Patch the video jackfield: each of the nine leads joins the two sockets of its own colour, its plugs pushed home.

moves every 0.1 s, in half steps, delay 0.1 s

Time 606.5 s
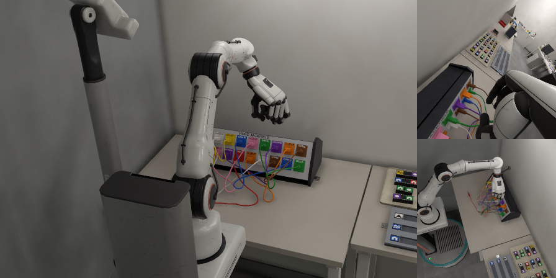C530 R535729680486599497589511455013t524542655i524591657m509562605r486557594l470556585e485638594

B500559501
B499554501
R501498496 B499546501
B500535501
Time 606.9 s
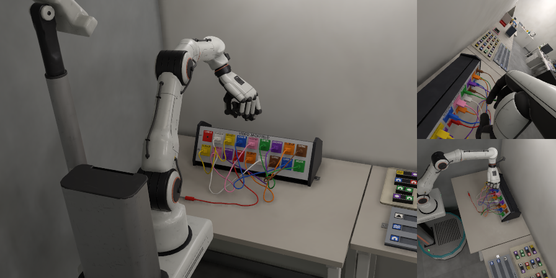C530 R508729690487599497589511456013t524542655i524591657m509562605r486557594l470556585e456638605

R503498497500500500500 B500523501
B500511500
hold
hold
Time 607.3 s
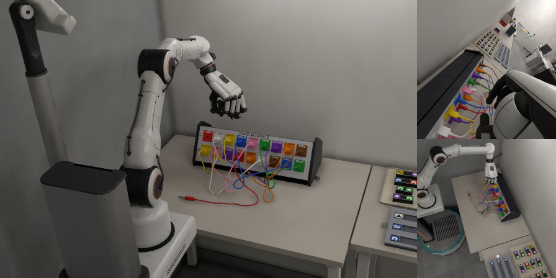C530 R499729693487599497589510456013t524542655i524591657m509562605r486557594l470556585e450638608

hold
hold
hold
hold
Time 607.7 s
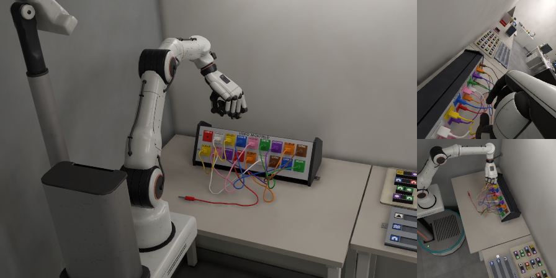C530 R500729693487599497589510456013t524542655i524591657m509562605r486557594l470556585e450638608

R499500496499492504500
R498502493497484508500
R496506488497470514500
R495508485497456520500
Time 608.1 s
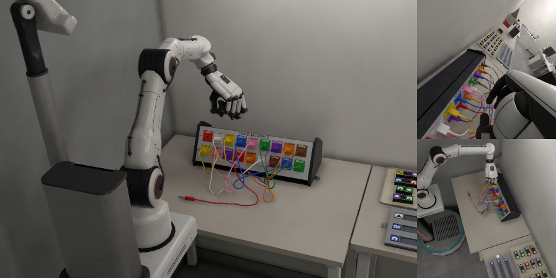C530 R499729693484599495591512461013t524542655i524591657m509562605r486557594l470556585e450638607

R491510482498446525500
R488514481499438527500
R485518476501434526500
R484520473504432525500
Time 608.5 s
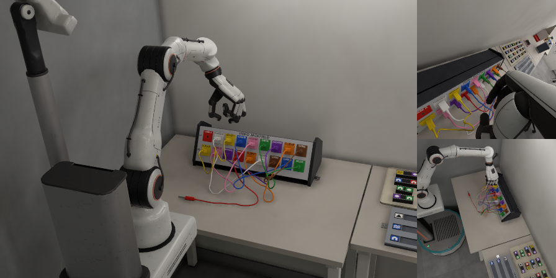C530 R496732689472594483596529498013t524542655i524591657m509562605r486557594l470556585e452633601

R480524472506432525500
R477526469510432525500
R476530466515436522500
R475532464518440521500
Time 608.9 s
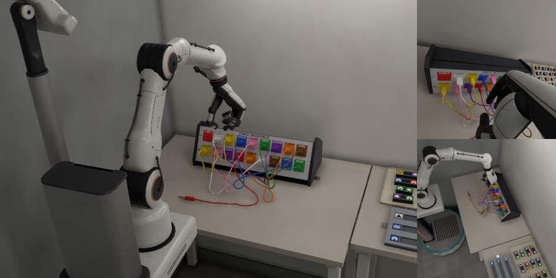C530 R492737683467589469577545546013t524542655i524591657m509562605r486557594l470556585e453629594

R473536461519444519500
R472538458521450518500
R472542454524454517500
R472542454524460515500
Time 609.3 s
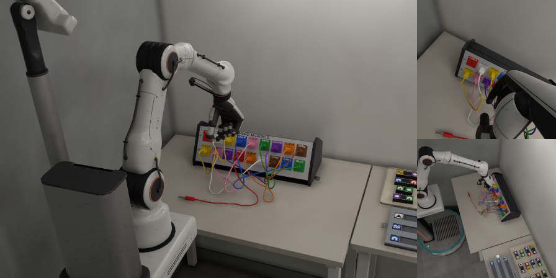C530 R486747674469589466538544582013t524542655i524591657m509562605r486557594l470556585e455625585

R470546453525468513500
R470550451525476513500
R469552449526482511500
R469554451524486511500
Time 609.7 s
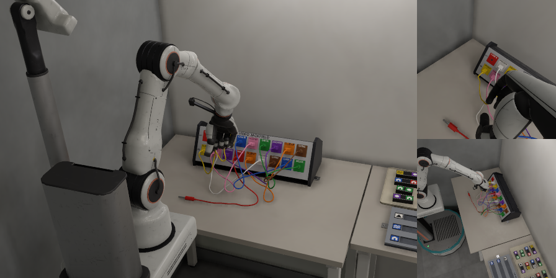C530 R480756666469591474515532593013t524542655i524591657m509562605r486557594l470556585e456624582

R469556451522494510500
R469560451521500507500
R470560451520506505500
R472558454518510504500
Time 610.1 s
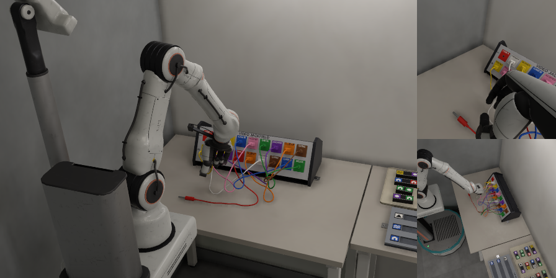C530 R474769656465593487507516598013t524542655i524591657m509562605r486557594l470556585e459624581

R477554458513512500500
R480544467509512499500
R485530478505510498500
R491518484503506499500
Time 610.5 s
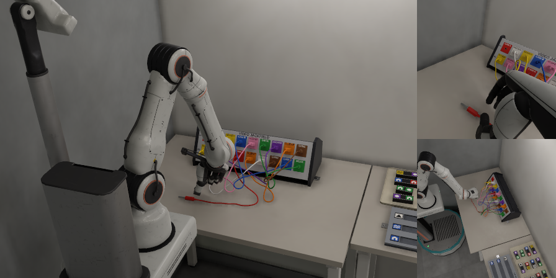C530 R468780648463593500515506599013t524542655i524591657m509562605r486557594l470556585e464627583

R496508492
hold
hold
hold
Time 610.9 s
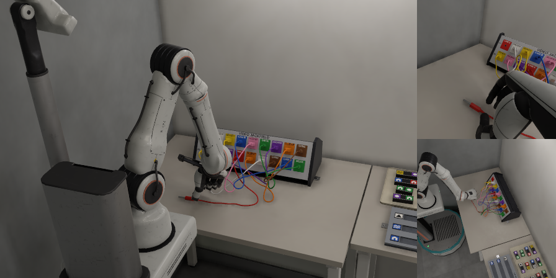C530 R467783646464593502518505598013t524542655i524591657m509562605r486557594l470556585e465628584

hold
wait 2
R499500502
hold
hold
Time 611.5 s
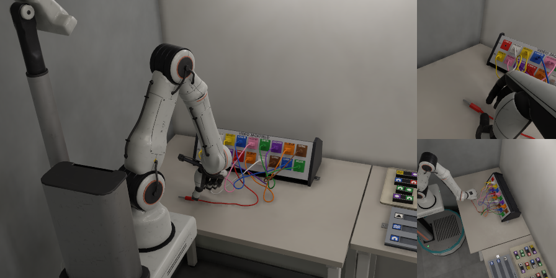C530 R467783647464593502518505598013t524542655i524591657m509562605r486557594l470556585e465628584

R499498497
hold
R493502502501502498500
R485508507503504499500
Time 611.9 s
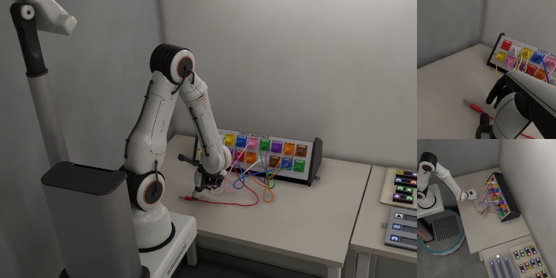C530 R467783647464593502518505598013t524542655i524591657m509562605r486557594l470556585e465628584

R475518510
R475528512503502499500
R480536510503502499500
R492534504503502499500
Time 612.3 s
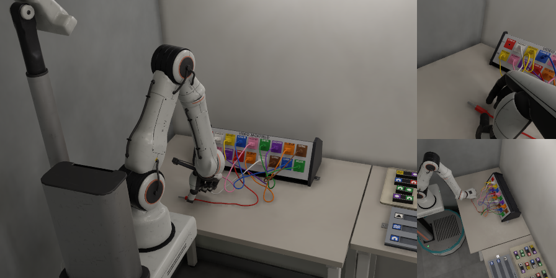C530 R462788649465593504520503598013t524542655i524591657m509562605r486557594l470556585e465630589

R500526500
R501516498
R501506498
hold
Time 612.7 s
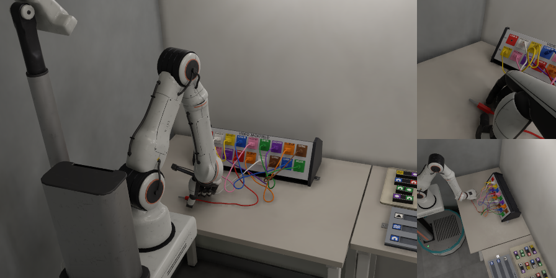C530 R462793650465593505521502598012t524542655i525590656m509562605r486557594l470556585e468634594

hold
Rt500504500i500496501
hold
Rt500504500i501496501
Rt500503500i501495501
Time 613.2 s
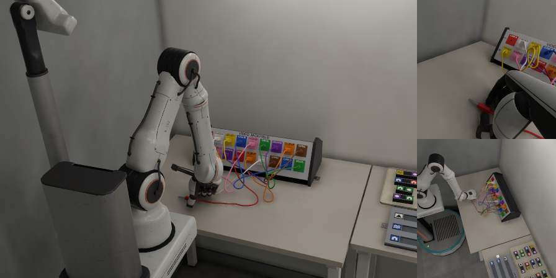C530 R462793650465594505521502598008t525545655i525588656m509562605r486557594l470556585e468634594

hold
Rt500503500i500495500
Rt500503500i500495500
Rt500503500i500499500
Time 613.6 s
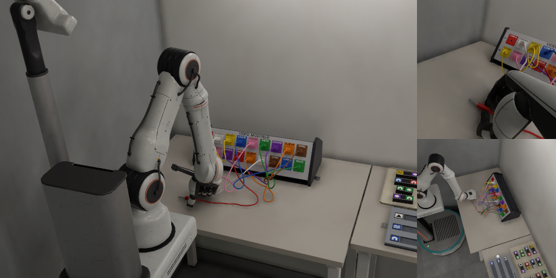C530 R462793650465594505521502598003t525548655i526582657m509562605r486557594l470556585e468634594

Rt500502499i500498499m500500499r500500499l501500499
Rt500502498i500497498m500500497r500501497l501500497
Rt500503498i501495498m500500496r500500496l501500496
Rt500503499m500500496r500500496
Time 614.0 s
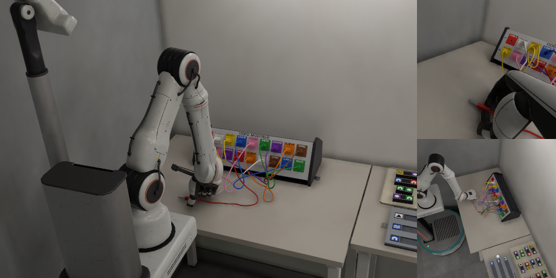C530 R462793650465594505521502598001t525549654i526580656m509562602r486557591l470556582e468634594

Ri500497499m500500497r500501497l500501498
hold
hold
R499496497
R499488497
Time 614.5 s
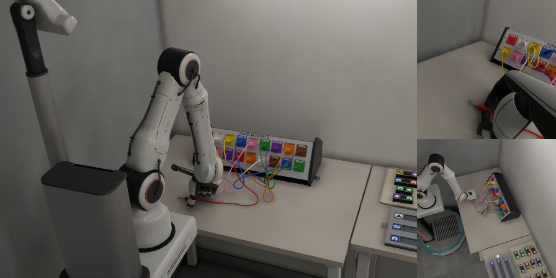C530 R462793650465594505521502598000t525549654i526580656m509562599r486558588l470557580e468634594

R497470501t500504499m500500501r500500501
R498450506500498500500i500497499
R497428514500492500500t500504499i501496499m500500499r500500499
R494414523499490502500i501495498l500500499
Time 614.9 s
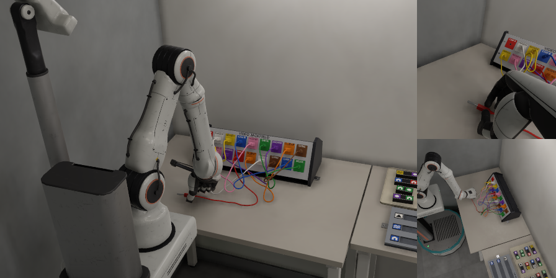C530 R461787651465594505520502598000t525551654i526579656m509562600r486558589l470557580e464630589

R491406533499486502500t501505498i501494498
R490406541497482503500t501506497i501494497
R496418543491482501500t501507497i501493497
R499432544485482499500t500508497
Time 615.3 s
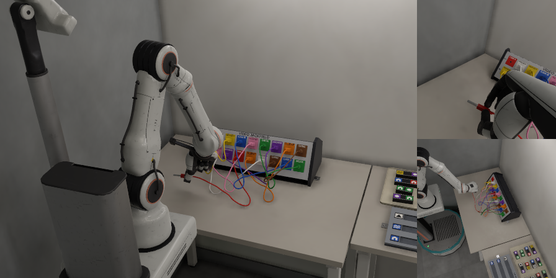C530 R459768657464593501510503599000t525551654i526579657m509562599r486558588l470557579e453622577

R502450541480486497500i501492496
R505464540475490493500t501509496i502491496
R507472541472498490500t501510496i502490495m500500499r499501499
R510474544469504487500
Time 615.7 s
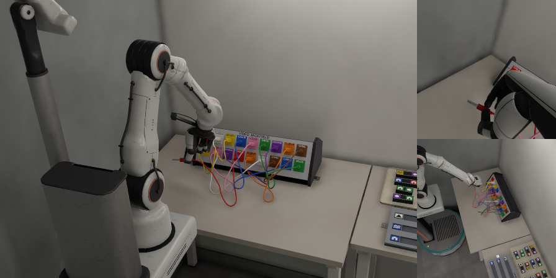C530 R460756666469593481500520598000t525551655i526578657m509562598r486558588l470557579e449622579

R511478542469512485500t501511495i502489494l501500499
R511482542468522482500
R509484539471530479500t501512494i502488493m500500499r500500499
R509486539472536477500
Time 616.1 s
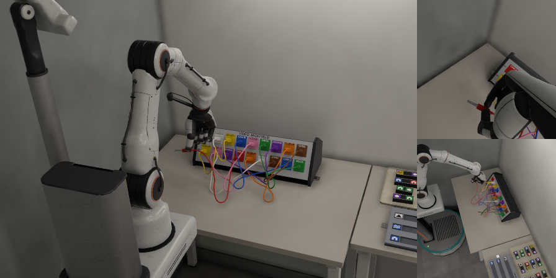C530 R462752674475590464513540591000t525551655i527578657m509562598r486559587l470557579e449624586

R510490537473546476500t502514494i502487493r500500499l500500499
R511492536474554472500
R510494531477560469500t502515493i503486492m500501499r500501499
R509496529482562468500
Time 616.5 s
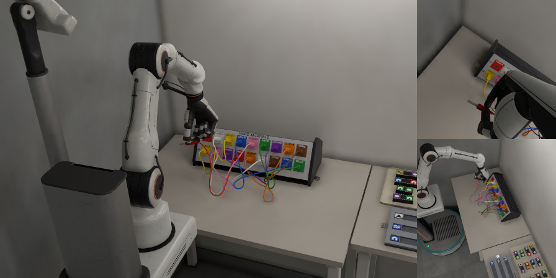C530 R465749683475585454555552566000t525551655i526578657m509562597r486558586l469557578e446631599

R508498526487564466500
R507500524490568463500t502516492i503484491m500500499r500500499l501501499
R506500519492568461500
R505502517496566463500t502517491i500483489m500500499r500500498
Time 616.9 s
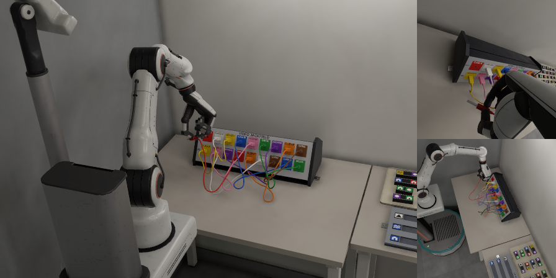C530 R466748689475587458587539529000t525552655i529578657m509563596r486559585l469557577e443637608

R504504514499564461500
R504508514501562460500t504519490i496484489m500500499r500501499l500500499
R504510514503552467500
R504512514503542473500t505519490i501481488m500500499r500501499
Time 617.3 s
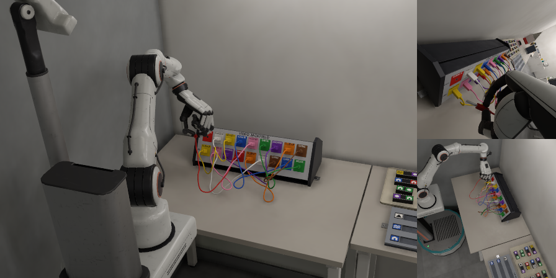C530 R468749694483594470598512482000t523552655i529578657m509563595r486559584l470558576e439646618

R503510510502526484500t506520489m500500499
R502508505501512492500
R504504501t504521488i504480487m500500499r499500499l501501499
Rt503522488m500500498
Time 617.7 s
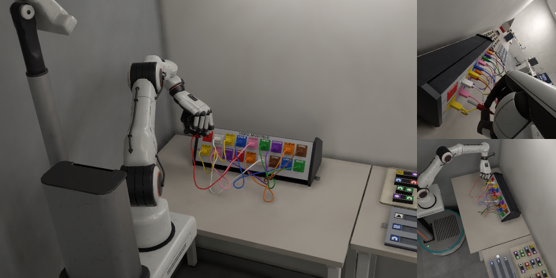C530 R469751698492597476592498461000t526552655i526578657m509563593r486560583l469558576e438655624

Rt502519490i504482489m500501497r500501497l500501498
Rt501515492i502486491m500501497r500501497l500501497
Rt501513493i502488492m500501497r500501497
hold
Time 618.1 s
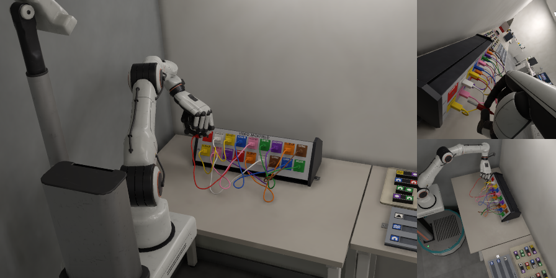C530 R469752698491597475592498461000t526552655i526578657m509564590r486561580l469559573e438655624

hold
R501498496500502500500
hold
hold
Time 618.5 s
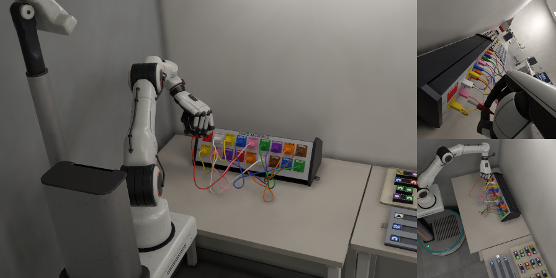C530 R469752698491597475592498460000t526552655i526578657m509564589r486561579l469560572e438655624

R509506510499498502500
R515514524499498504500
R519518530498500506500t501514493i503486492
R516514527498498506500
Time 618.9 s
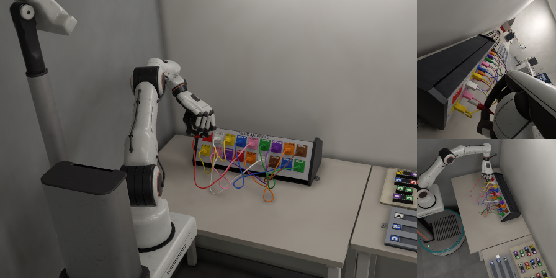C530 R472754703489596474592500461000t526552655i526578657m509564589r486561579l469560572e440662628

R509508516t502517492i504483490
R502500505502500501500i503484490
Rt501513494i503487493
hold
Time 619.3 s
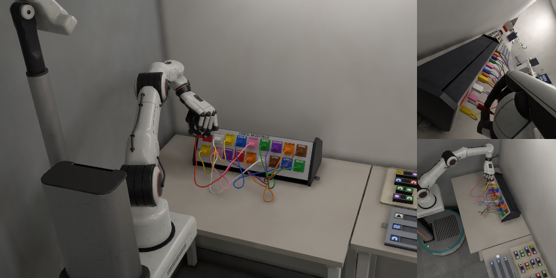C530 R473756705488596474592501462000t526552655i526578657m509564588r486561579l469560572e441665630

hold
R504500501i502487492
R504502506502500501500
R506504508
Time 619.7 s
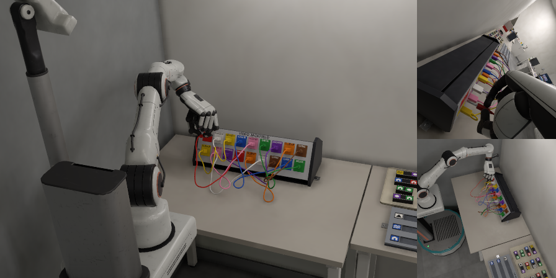C530 R473756706488596474592501462000t526552655i528578657m509564588r486561579l469560572e441665630

R506504508
R506504506
R505502504t501514493i501485491
R505502504t503517491i502483489
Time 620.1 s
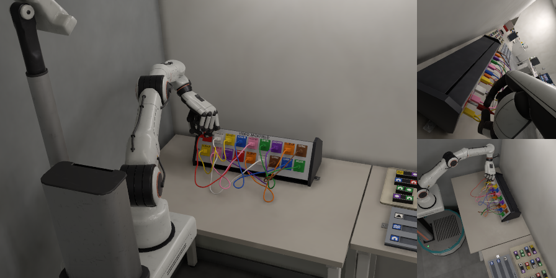C530 R474757707488596474592502461000t524552655i527579657m509564588r486561579l469560572e441669632

Rt504519490i503480487
Rt506522488i505478485
Rt506525486i505476483
R503500499t507527484i506474481
R500496494
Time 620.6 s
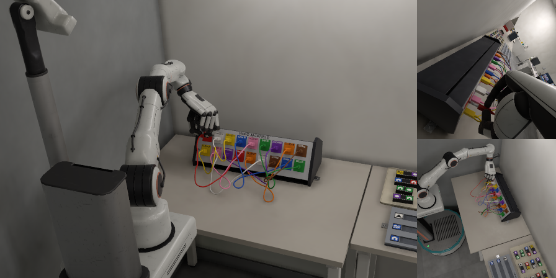C530 R474757708488596475592502461000t523552655i526579657m509564588r486561579l469560572e442669632

R496494488
R493490483
R494488481t504523487i505477484r499501499
R498490487t504519490i504481488m500501498r499502498l500501498
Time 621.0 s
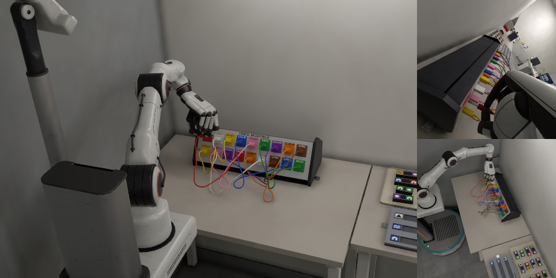C530 R473756706488596475592502462000t525552655i526578657m509564588r486561579l469560572e441666631

Rt503515493i503485491m500501497
Rt503513494i503487492m500500499r500501499l500500499
Rm500500501l501499501
hold
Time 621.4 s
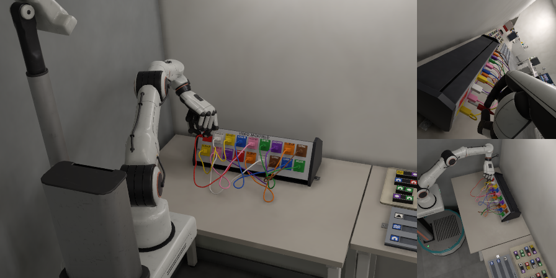C530 R473755705488596475592502462000t525552655i527578657m509565586r485562578l468560570e441664630

Rm500500502r500499501
hold
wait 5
R502504501
R504508506497500501500
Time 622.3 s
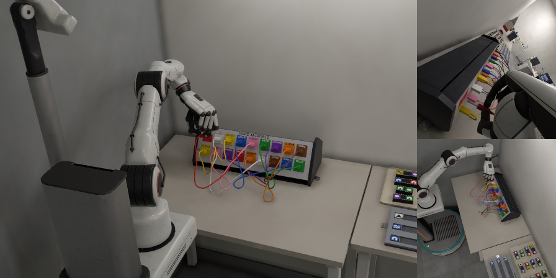C530 R473755705488596474592502462000t525552655i528578657m509565589r486561579l468559571e441664630

R507510509
R507508509
R506506506500500500500
R505502504
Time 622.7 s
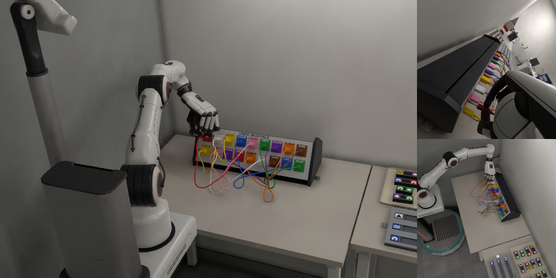C530 R474757707487595473592502462000t525552655i528578657m509565589r486561579l468559571e442669632

Rt503514493i502485491l501500501
Rt503517491i502483489
R501498498t503520490i502480487
Rt503522488i502477484
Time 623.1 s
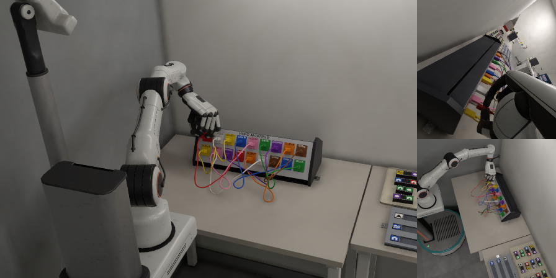C530 R474758707487595473592501461000t526552655i529578658m509565589r486561579l469559572e442671633

Rt505525486i504476483
Rt505522488i505479486
Rt504520490i504481488
Rt505522488i505479486
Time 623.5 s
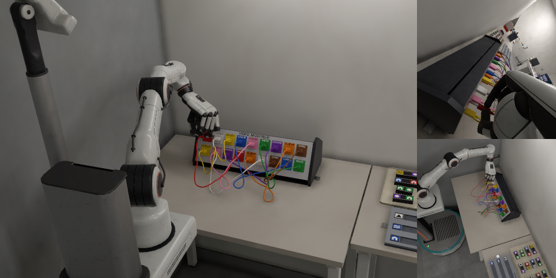C530 R474758708487595473592501462000t525552655i526578657m509565589r486561579l469559572e442670633

Rt505525486i506476484
Rt504521489i504480487m500500499l500500499
Rt504519490i504481488
Rt504522488i505479486l501500500
Rt503518490i503482488r500501499l501501500
Rt503514493i503486491
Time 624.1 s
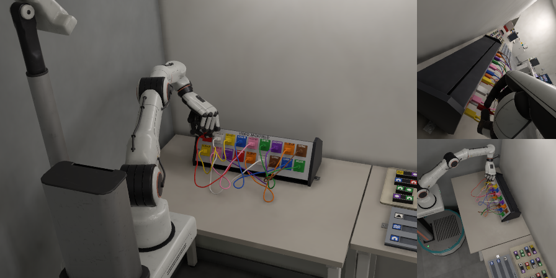C530 R474758708487595473592501462000t525552655i526578657m509565588r486561579l468559571e442670633

Rt503517492i503483490
R501498498t502513494i501487492
Rt502515492i500484489l501499501
R500496500t503518491i501481487m500500501r500499500
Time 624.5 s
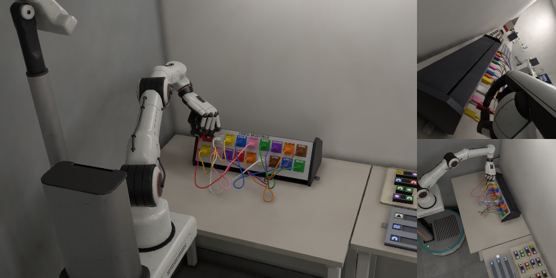C530 R475758707487595473592501461000t526552655i529578658m509565588r486562578l468560571e442671633

R501500503t503517491i501482488
R504502508t502518491i499480486
R506504508t504520489i503479486
R504504506t503516492i502483490m500500499r499501499l500501499
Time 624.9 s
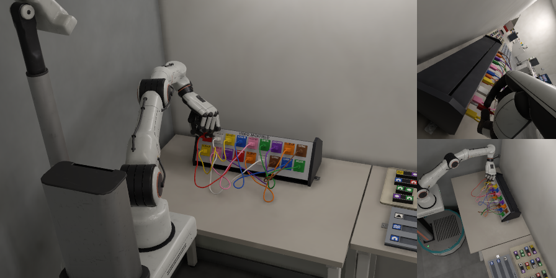C530 R475759709487595473592501461000t525552655i527578657m509565589r486561579l469559572e442674634

R505502504t504515492i503484490l500501500
R506502502t504518491i503482488
R502502501t503521489i502479485m500500501r500500501l501499501
Rt505523487i505477485
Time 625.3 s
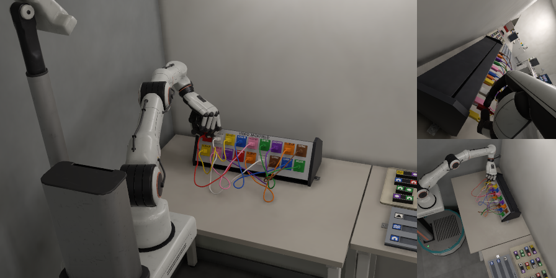C530 R475759710487595473592501462000t525552655i526578657m509565588r485562578l468560571e442676635

R501500496t505526485i506475483
Rt505527484i506475482
hold
hold
Rt503514493i503486492
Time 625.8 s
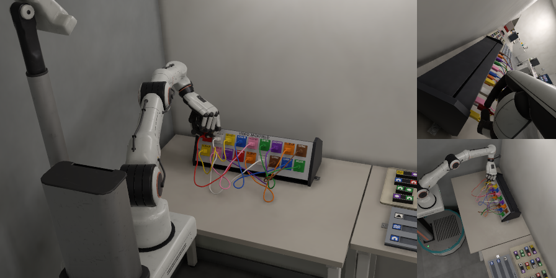C530 R475759710487596473592501462000t526552655i526578657m509565589r486562579l469559572e442675634

R501500498t499500500i500499500
Rt500499500i500501500
R499500497t500498500i499502500
R499498497t501498500i500503500
Rt500497500i499503500
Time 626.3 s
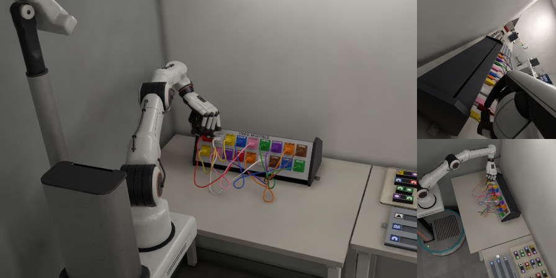C530 R475759710488595473592501462001t525550655i526579657m509565589r486562579l469559572e442676635

R498498493t500493500i499511500m500498506r500497504l501498504
R497496490503500499500t499496499i498511499m500497510r500498504
R495494485508500496500i498511500m500497511r500497509l501498508
R494492481515500495500i500503500m499500508r500499506
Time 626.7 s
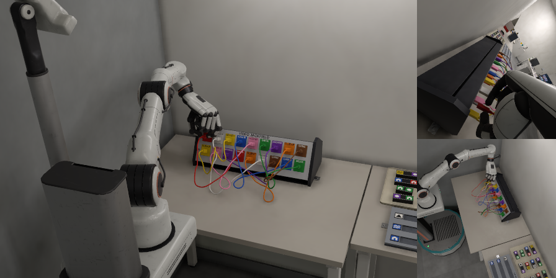C530 R475759710488596474592501462010t525544655i525590656m509562597r486559583l469557576e441671633

R493490478520502490500i500498500m499501506
R491492478523502489500r500500503l501500502
R491494482518502491500i500497500r500500503l500500502
R496496488513502494500m500500502r500500503l500500502
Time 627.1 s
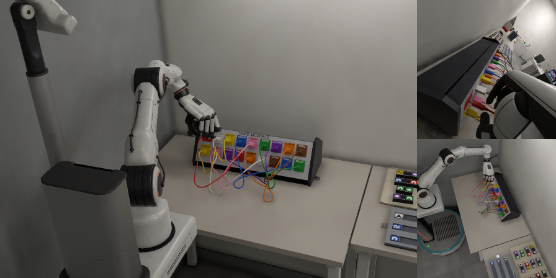C530 R473759707494599487592501461011t524544654i525591656m509562604r486558589l469556581e439658626

R500498494r500500502l501500502
Rm500500501r500499502
Rl501499501
hold
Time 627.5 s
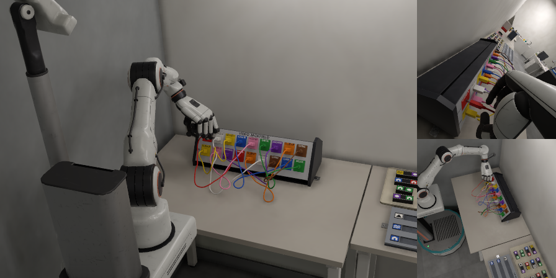C530 R473758706497600493592500460010t525545654i525590657m509562605r486558593l470556584e438653623

Rt500502500i500497500
Rt500504500i501495500
R503498499t500504500i501495500
R503500499t500503500i501495500
Rt500502500i500495500
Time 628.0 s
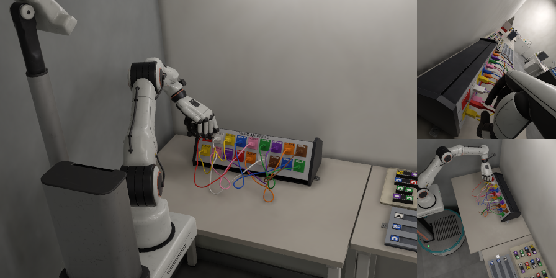C530 R473758706496600492592500460004t525548655i526586657m509561605r486557593l470555584e438654624

Rt500503500i500495500
R503498497t500503500i500495500
Rt500504500i501494500
Rt500504500i501494500
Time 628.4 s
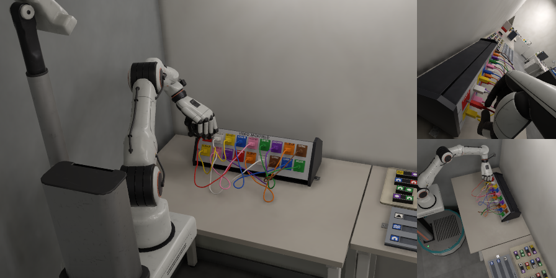C530 R473759706496600492592500460000t525551655i526580657m509561605r486557593l470555584e438654624

R501498498t500504500
R502498501t501504498i501494497
R502500505t502515492i503484490m500500496r500500497l500501497
R504504508t504525486i505475483r500500496l501500496
